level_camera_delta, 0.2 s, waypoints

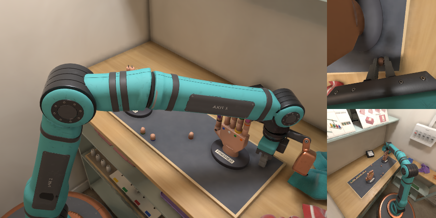R 320 722 576, -1 100 0, 59 0 81, 17. Camera 1604, 0 66 75, 100 0 0

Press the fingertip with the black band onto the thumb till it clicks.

R500482501500499499483
